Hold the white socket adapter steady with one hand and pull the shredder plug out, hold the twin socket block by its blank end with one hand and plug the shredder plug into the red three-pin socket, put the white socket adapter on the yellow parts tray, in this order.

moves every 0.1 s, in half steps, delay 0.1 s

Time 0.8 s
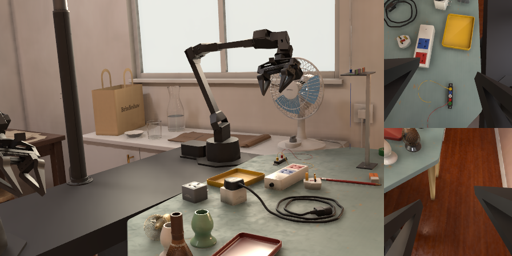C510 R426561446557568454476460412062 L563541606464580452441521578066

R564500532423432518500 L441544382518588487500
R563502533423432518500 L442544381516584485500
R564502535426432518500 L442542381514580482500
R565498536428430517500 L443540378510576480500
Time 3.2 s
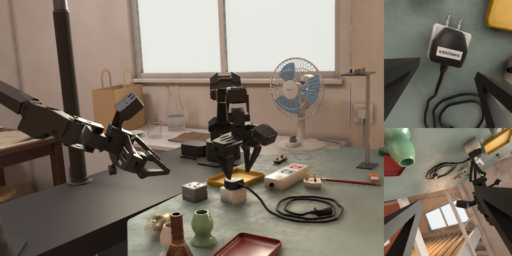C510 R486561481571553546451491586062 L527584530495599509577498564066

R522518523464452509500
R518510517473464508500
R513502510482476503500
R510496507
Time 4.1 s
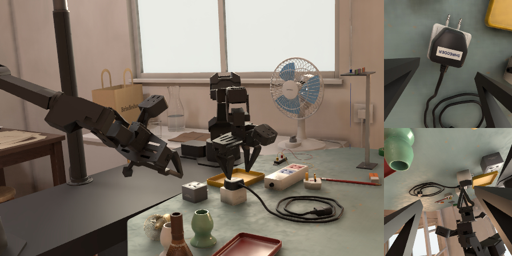C510 R489564483558564551434499575062 L527584530495599509577498564066

L489478506484502505500
L484492515478502511500
L482504513478500511500
L487520510486500508500
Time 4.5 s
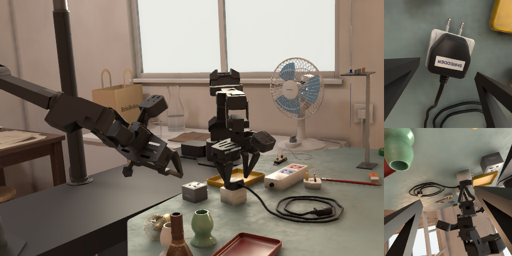C510 R489564483558564551434499575062 L525591532491599506577504563066

L492528503
L494522499
L496512498
L498504497493500500500
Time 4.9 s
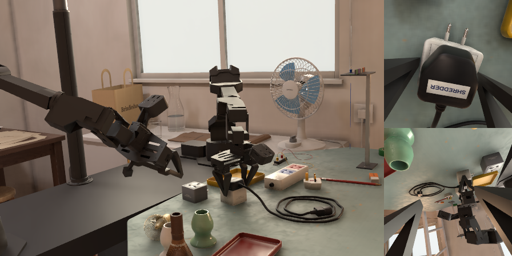C510 R489564483558564551434500575062 L524598533490599505577505564066

L498494497
L498486497494500499460
L498482497494500499460
L496480495494500499460
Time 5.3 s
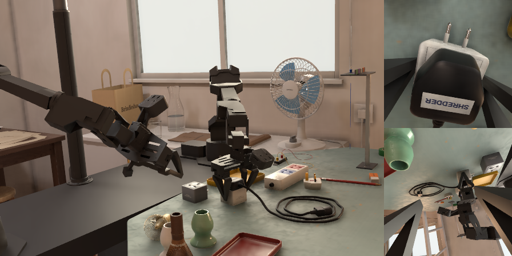C510 R489564483558564551434500575062 L524600533490599505577505564054

L496480495494500499490
L496480495494500499490
L496480495494500499490
L498476494
L497464490492494499500
L496450485489484498500
L494438479487462500500
L492430473487444500500
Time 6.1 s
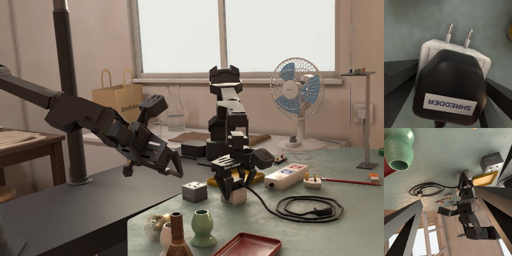C510 R489564483558564551434500575062 L524599533490599504572504570054

L491438469487432500500
L487452467490426500500
L486460465491426502500
L485464464494424502500
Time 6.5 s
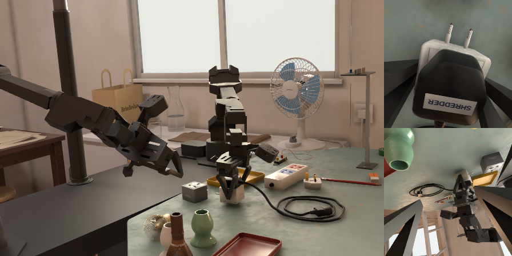C510 R489564483558564551434500575062 L523597530490599500539504592054

L486470465495424504500
L486480465498424504500
L486482468498424504500
L486482468496424505500
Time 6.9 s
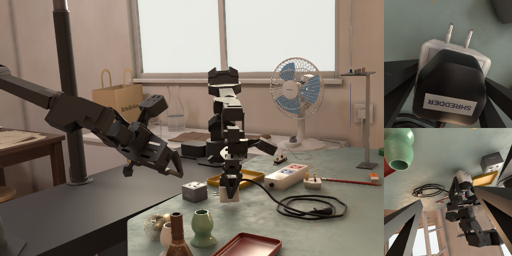C510 R489564483558564551434500575062 L521595525490599496492504600054

L484484469498424507500
L485484466498424507500
L485486466496424508500
L486488468498428507500
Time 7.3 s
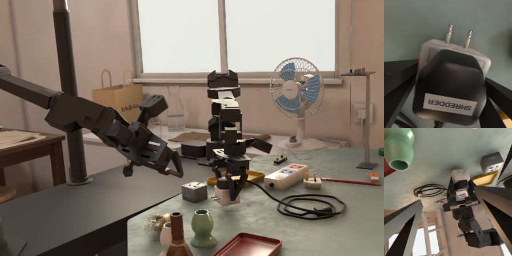C510 R489564483558564551434500575062 L519596522489599493456502590054

L489498478498446507500
L492508486498466504510
L494506492497482502500
L496500495
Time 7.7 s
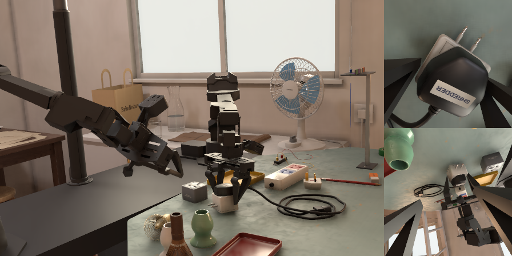C510 R489564483558564551434500575062 L518597520489599491436500577065

L499480496494498505490
L501462494487502510492
L504456492478506524500
L505454494470510540500
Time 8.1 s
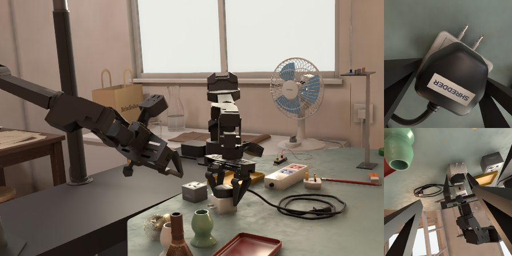C510 R489564483558564551434500575062 L518598519484598489437499577061

L508452494462508549500
L512452496454502552492
L513454498449492551500
L518454497447484545500
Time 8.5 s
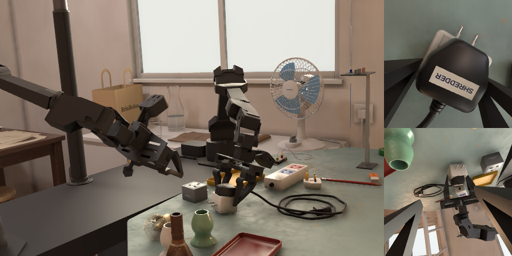C510 R489564483558564551434500575062 L519596519455584470441497581059

L519456496451478535500
R505490504 L519458496460478523490
R516498511 L518460497472482513490
R524504519 L513460498482488506490
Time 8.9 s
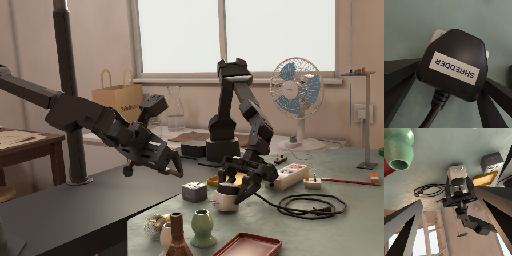C510 R489565484558564551434499575062 L521596519448571452434502575057

R526504518501500494500
hold
hold
hold
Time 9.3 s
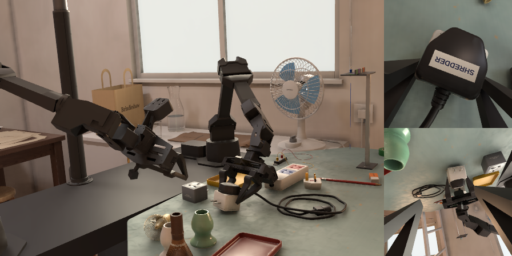C510 R491566486558563551434500575062 L521596519448570451433502574057

R528508524
R549526545502500496500 L505464496
R567542565501500494500 L502476493494500499500
R572546571 L498486487497500500500
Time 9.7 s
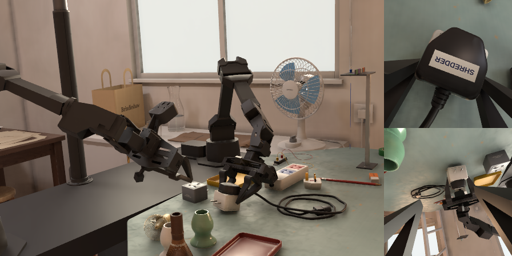C510 R496571490558563552434499575062 L521596519448570451433502574057

R565540566500500493500 L484490462
R555530556 L471490435498502501500
R544518542501502494500 L462490423498502501500
R535510529501502494500 L465488431
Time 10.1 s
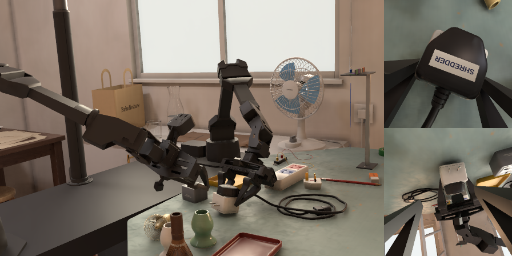C510 R505579500559562551434500575062 L517596511448570451433502574057

R526500518 L475490454
L485490474
L492490486
hold
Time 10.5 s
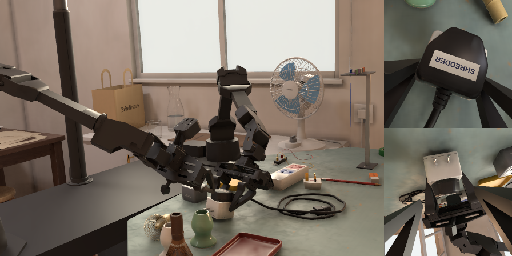C510 R506580501560562551435500576062 L515596508448570451433502574057

hold
L498488494498500501509
L498490494
L498496494497500500500
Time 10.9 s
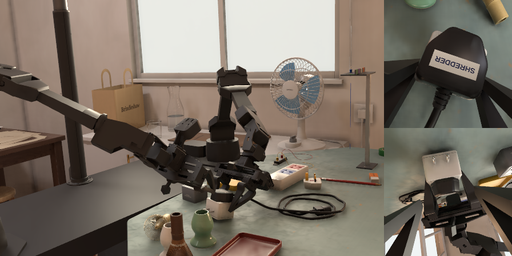C510 R506580501560562551435500576062 L515596507448570451433502574057

L500502493499500498500
L497506492
L497508492
L497504492
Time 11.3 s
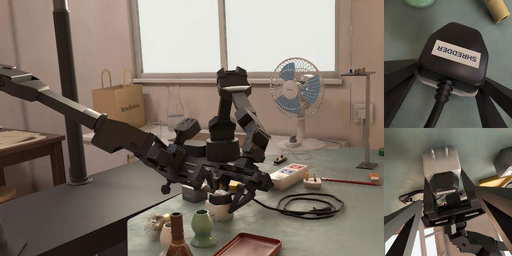C510 R506580501560562551435500576062 L515597507448570452434502575057

L497502492
hold
hold
hold
R511490504500504497500 L498500494499500498490
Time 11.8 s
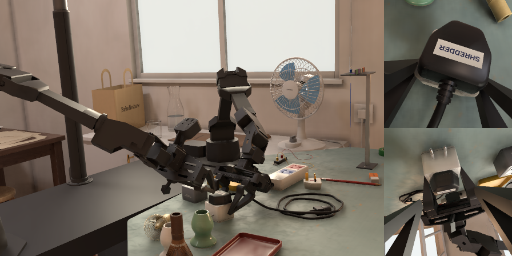C510 R506580501560562551435500576062 L515598507448570451433502575057

R513494508502506499500
R521502514502514499500
R530506520500518497500 L499502496
R541510527502520496500 L500510500502500499500
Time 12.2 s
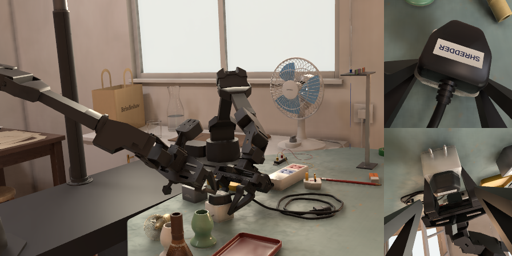C510 R508582502562562548439500579062 L515598507448570451433502575056

R547514532502518496500 L502522503503500498500
R546514531501512494500 L504534509508502497500
R541510527 L505546514510502497500
R530508520 L505548516
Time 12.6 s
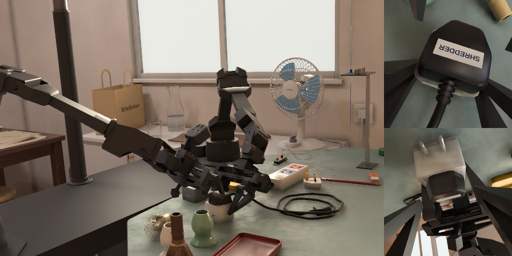C510 R514586507566562543445500584062 L515598507448570451433502574056

R522504513
hold
hold
hold
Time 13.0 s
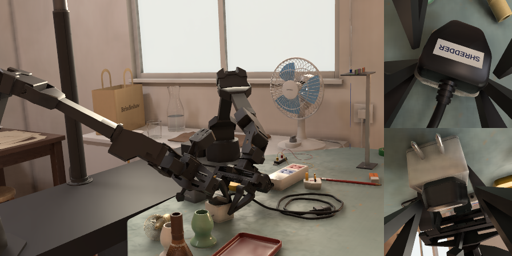C510 R515589507566562543445500584062 L515598507448570451433502574056

hold
R511488504499500496494
R511492504
hold
hold
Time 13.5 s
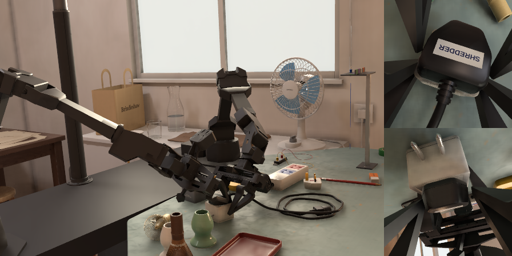C510 R516589508566562543445500584056 L515598507448570451433502574056

hold
hold
R510484503500500497460
R508484504500500497460
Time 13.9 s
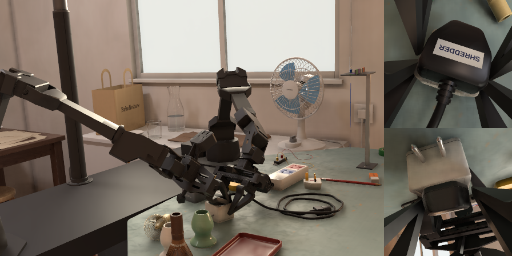C510 R516590507566562543445500584049 L515598507448570451433502575056

R508484504500500497460
R508484504502500496490
R508484504502500496490
R508484504502500496490
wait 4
L504556519512502496500
R508478504501500494500 L504564522514502495500
R512450503502500489500 L505572524516502495500
R518416504502502483500 L505582526
R525380503503502478500 L506590531519504496500
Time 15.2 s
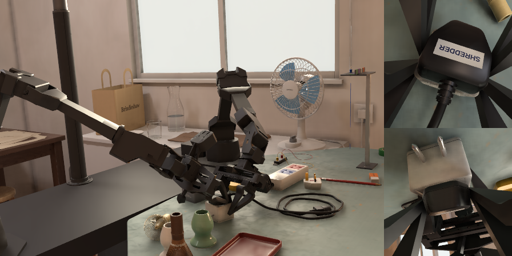C510 R516590507566562543445500584048 L515598507448570451433502574056

R528350504501502472500 L505596534521504494500
R528342504497502467500 L505598534
R528340504495502464500
R528340504506504468500
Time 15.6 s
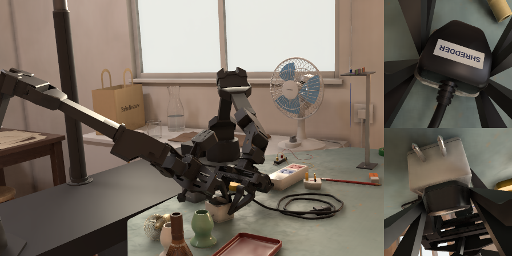C510 R516589508565564541445502584048 L515598507448570451433502574056

R525340503515504474500
R524340505509504468500
R524340505499502463500
R524342505505504466500
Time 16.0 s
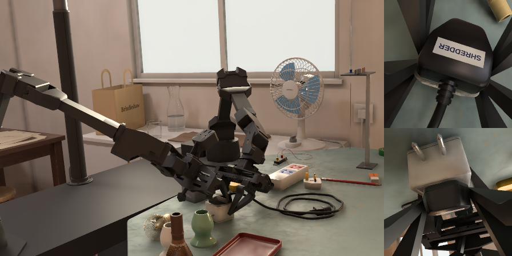C510 R516589507565564541445502583048 L515598507448570451433502574056

R522342503514506472500
R521342504509504468500
R521340504499502463500
R522342506505504466500
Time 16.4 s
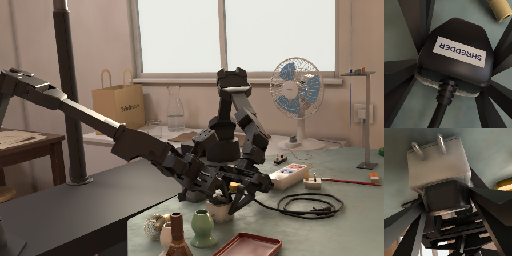C510 R516589507565564542445501583048 L515598507448570451433502574056

R521342504514506472500
R521342504509504468500
R519340506501502464500
R521340504506504468500 L503598533
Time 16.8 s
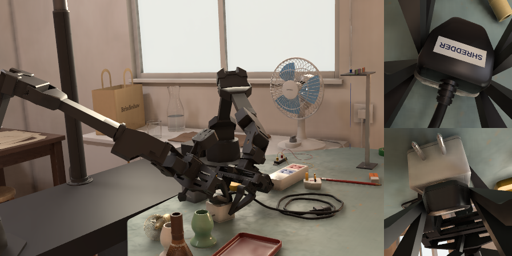C510 R516589507565563542445501583048 L515598507448570451433502574056

R521340504515506474500
R521340504514504472500
R521340504509504468500
R522340506503504465500
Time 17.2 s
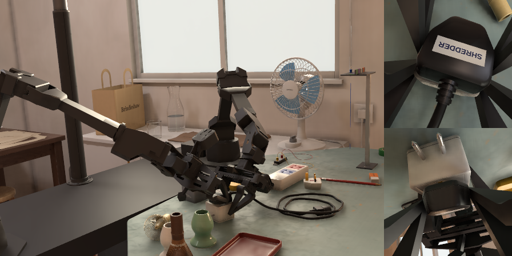C510 R516589507564564543445500584048 L515598507448570451433503575056

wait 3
R521352504505504471500
R521360504
R521362504500502470500
R521362504497502467500
